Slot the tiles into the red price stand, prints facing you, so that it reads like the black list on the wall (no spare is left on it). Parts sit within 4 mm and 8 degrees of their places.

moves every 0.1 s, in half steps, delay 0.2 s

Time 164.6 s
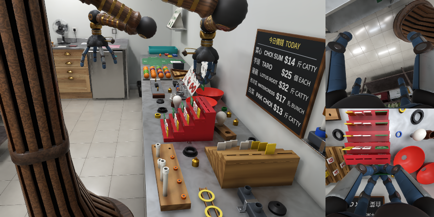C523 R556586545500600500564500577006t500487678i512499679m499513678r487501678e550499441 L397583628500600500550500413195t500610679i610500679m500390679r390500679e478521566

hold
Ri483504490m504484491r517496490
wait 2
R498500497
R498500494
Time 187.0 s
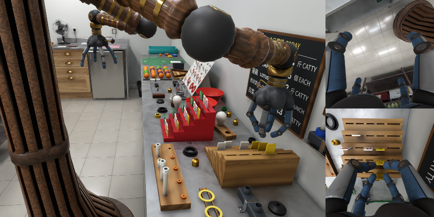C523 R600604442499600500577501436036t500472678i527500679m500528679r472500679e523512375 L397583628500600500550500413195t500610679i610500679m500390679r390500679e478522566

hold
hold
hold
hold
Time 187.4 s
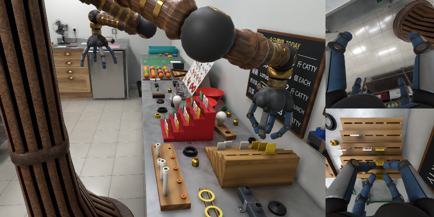C523 R600604442500600500577500436036t500472678i527500679m500528679r472500679e523512375 L397583628500600500550500413195t500610679i610500679m500390679r390500679e478522566

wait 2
R497514502t500504500i495500500m500496500r504500500
R498532504
R498544504t500504500i495500500m500496500r504500500
R497546502t500504500i495500500m500495500r505500500
R496538501t500504500i495500500
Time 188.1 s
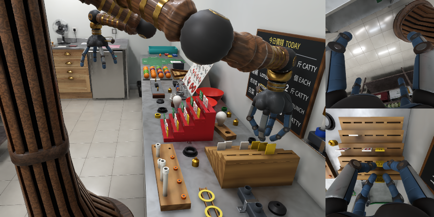C523 R600609442500600500577500436030t500475678i524500679m500525679r475500679e522515377 L397583628500600500550500413195t500610679i610500679m500390679r390500679e478522566

R496526501t500504500i495500500m500495500r505500500e501510512
R497514502t500504500i495500500m500495500r505500500e504502509
Rt500504500i495500500m500495500r505500500
R497500500t500504501i494500500m500495500r505500500
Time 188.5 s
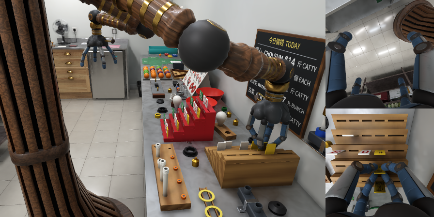C523 R600617442500600500577500436022t500479678i519500679m500521679r479500679e522518379 L397583628500600500550500413195t500610679i610500679m500390679r390500679e478522566

Rt500504501i494500500m500495500r505500500
Rt500505500i494500499m500495500r505500500
R496496501t500506499i499500499m500499499r501500499
R496492501t500503498i494501497m501495497r505500497
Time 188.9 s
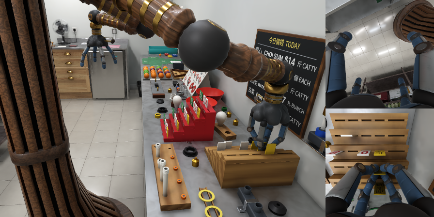C523 R600618442500600500577500436012t500484679i514500680m500516679r484500679e522518379 L397583628500600500550500413195t500610679i610500679m500390679r390500679e478522566

R498488501t500507496i487501493m501488493r512499493
R498478501t500510493i481501489m501482490r518499490
R496466501t500512493i480501488m501481489r519499489
R492450506502496499500r517499490
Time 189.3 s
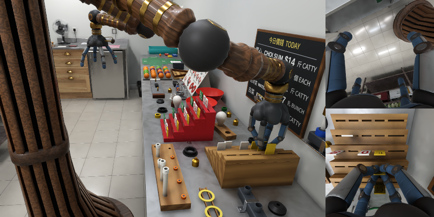C523 R600616443500600500577500436007t500487679i512499679m499514679r486501679e522517378 L397583628500600500550500413195t500610679i610500679m500390679r390500679e478522566

R485438518502488499500i482502489m502483490e510470490
R469432546500470500500r516498490e522462499
R453432575498450501500e527464510
R442438595498438501500e532468521
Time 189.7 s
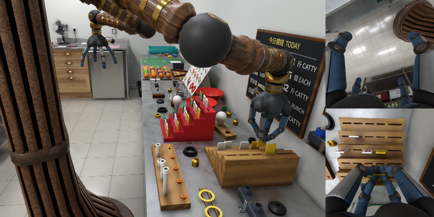C523 R599607444501600501580500439005t500488678i511499679m499513678r487501678e522514376 L397583628500600500550500413195t500610679i610500679m500390679r390500679e478522566

R436444604500432500500e536470531
R431452607501428502500e540470540
R430458608500426503500e545470549
R430462608498426501500e547474560
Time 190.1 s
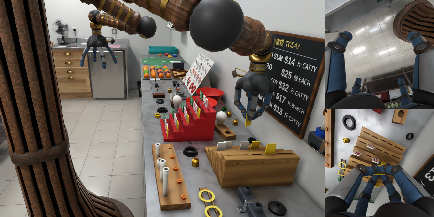C523 R588594463501600500598499479005t500488678i511499679m499513678r487501678e528506378 L397583628500600500550500413195t500610679i610500679m500390679r390500679e478522566

R431466610500426500500e546476565
R431472610501428502500i482503489m503483490r516497491e545480574
R433480606501430502500e542484580
R441494590501440502500e533492575
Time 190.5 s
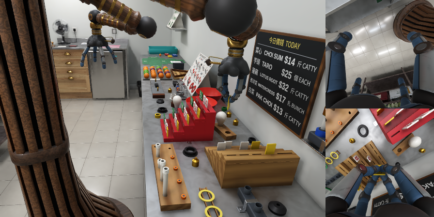C523 R571585490501600500591499542005t500488678i511499679m499513678r487501678e540498394 L397583628500600500550500413195t500610679i610500679m500390679r390500679e478521566

R452506571501452502500
R471516542500470500500
R487522519500488500500
R493516505
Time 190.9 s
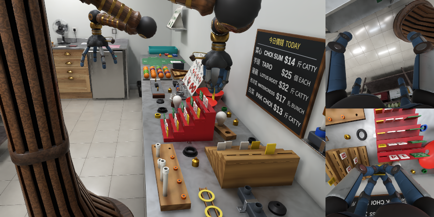C523 R561584507500600500568500574006t500488678i511499679m499513678r487501678e545497405 L397583628500600500550500413195t500610679i610500679m500390679r390500679e478521566

Rr516496490
R497498500502500499500
hold
R497500500
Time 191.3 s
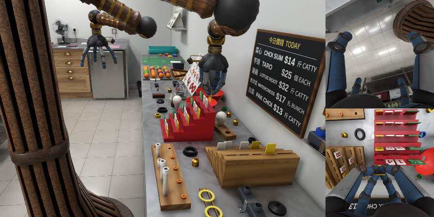C523 R559588509500600500564500577005t500488678i511499679m499513678r487501678e545499407 L397583628500600500550500413195t500610679i610500679m500390679r390500679e478521566

R497516500500498503500
R500532500502496506500
R500540500
R497538500i482504488m504484490r516495490
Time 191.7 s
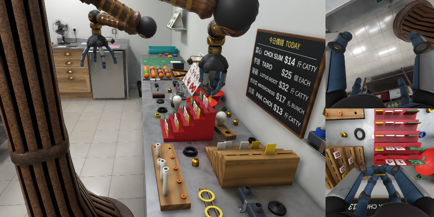C523 R559590509499600500563501578005t500488678i511499679m499513678r488501678e544501408 L397583628500600500550500413195t500610679i610500679m500390679r390500679e478521566

R496530501e499514513
R496522501e501508512
R496516501e501508512
R497516500
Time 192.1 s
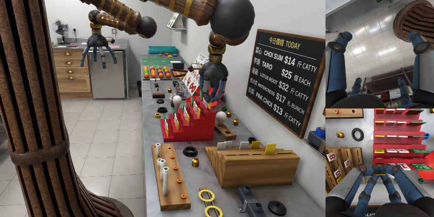C523 R559598509497600501562501578005t500488678i511499679m499513678r488501678e543505408 L397583628500600500550500413195t500610679i610500679m500390679r390500679e478521566

R497518500
R497516500
R497508500
hold
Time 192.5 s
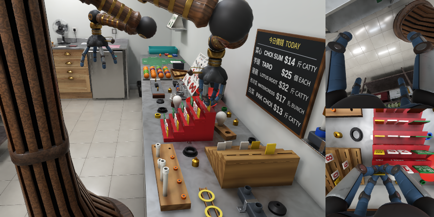C523 R559602509498600501562501578005t500488678i511499679m499513678r488501678e543506409 L397583628500600500550500413195t500610679i610500679m500390679r390500679e478522566

R498498501i482505489m505484490
hold
Rt500508495i486504492m504488493r512496493
Rt500503499i495501498m501496498r504498498
R497500500t500499500i501500500m500501500r499500500
Rt500499500m500501500r499500500
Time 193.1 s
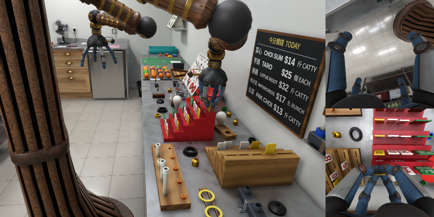C523 R559603509498600501562501578006t500487678i511499679m499513678r487501678e543507409 L397583628500600500550500413195t500610679i610500679m500390679r390500679e478521566

Rt500498499i502500499m500502499r499500499
Rt500498499i502501499m501502499r498499499
R496494501t500494500i508501500m501506500r494499500
R496482501t500487500i515501500m501513500r487499500
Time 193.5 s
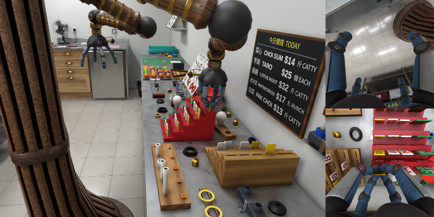C523 R559604509498600501562501578010t500485678i513498679m499515678r485502678e543507409 L397583628500600500550500413195t500610679i610500679m500390679r390500679e478521566

R497468500t500484501i517501501m501516501r483499501
R497450500t500483501i518501501m501518501r481499501
R497436500t500483500i518501500m500519501r481500501e513464501
R494422502t500483500i519500500m500519501r482500501
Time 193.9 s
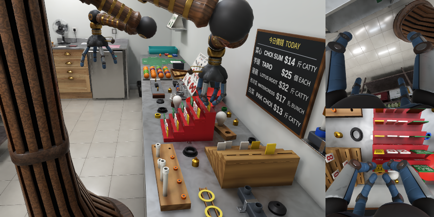C523 R559599509498600501562500578038t500471679i528500679m500528678r472500678e543506408 L397583628500600500550500413195t500610679i610500679m500390679r390500679e478521566

R490414502t500483500i519500500m500519500r481500500
R475416506497500500500t500482500i519500500m500519500r481500500
R460424509t500482500i519500500m500519500r481500500e513462508
R440440513t500482500i519500500m500519500r481500500e511472512
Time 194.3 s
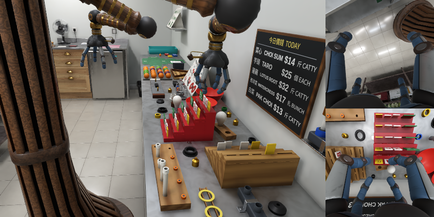C523 R557579510498600501562500578087t500447679i552500679m500553679r447500679e546496407 L397583628500600500550500413195t500610679i610500679m500390679r390500679e478521566

R424458517500502500500t500483500i519500500m500519500r481500500e508488519
R413476520t500488500i514500500e507500524
R412490521
R411498519
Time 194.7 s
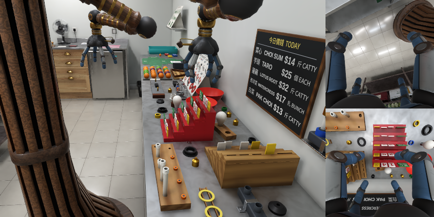C523 R544570513499600501563500578126t500427679i572500679m500572679r427500679e547492408 L397583628500600500550500413195t500610679i610500679m500390679r390500679e478522566

R411500519
R411498519499500498500
R411498519e507512549
R411500519e507512551
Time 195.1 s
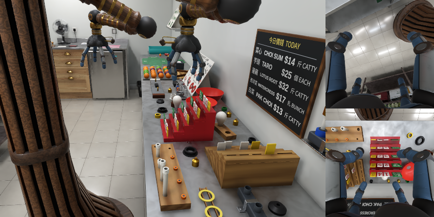C523 R523569517500600500563500578134t500423679i577500679m500577679r423500679e549495417 L397583628500600500550500413195t500610679i610500679m500390679r390500679e478521566

R411500519e505516555
R414500517
R423498515
R438498512
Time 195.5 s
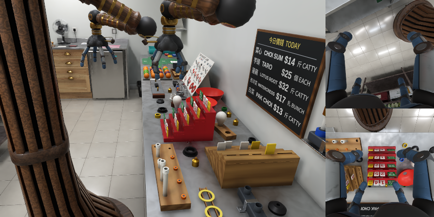C523 R506570521500600500563500578134t500423679i577500679m500577679r423500679e550497426 L397583628500600500550500413195t500610679i610500679m500390679r390500679e478522566

R454498508
R473500504
hold
hold
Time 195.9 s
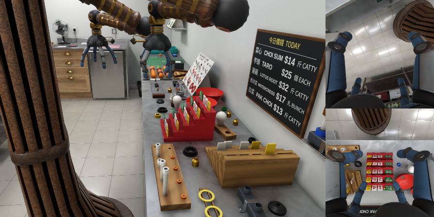C523 R494569524500600500563500578134t500423679i577500679m500577679r423500679e549501437 L396583628500600500550500413195t500610679i610500679m500390679r390500679e478522566

hold
hold
hold
R498500497
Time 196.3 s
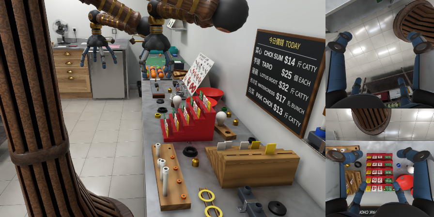C523 R494570524500600500563500578134t500423679i577500679m500577679r423500679e549502436 L397583628500600500550500413195t500610679i610500679m500390679r390500679e478522566

hold
hold
hold
hold
hold
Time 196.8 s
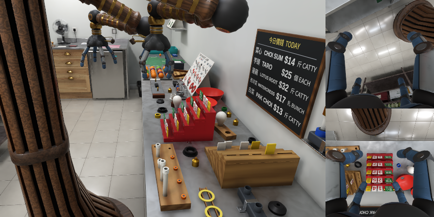C523 R494570523500600500563500578134t500423679i577500679m500577679r423500679e549502436 L397583628500600500550500413195t500610679i610500679m500390679r390500679e478522566

hold
hold
hold
hold
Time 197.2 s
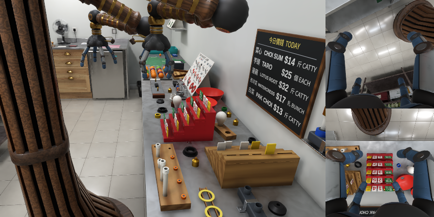C523 R494570523500600500563500578134t500423679i577500679m500577679r423500679e549502436 L397583628500600500550500413195t500610679i610500679m500390679r390500679e478522566

hold
hold
hold
hold
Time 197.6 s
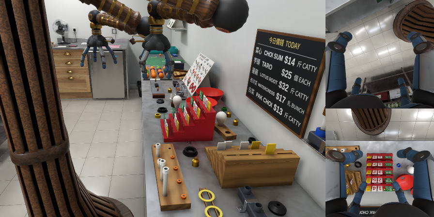C523 R494570523500600500563500578134t500423679i577500679m500577679r423500679e549502436 L397583628500600500550500413195t500610679i610500679m500390679r390500679e478522566

done
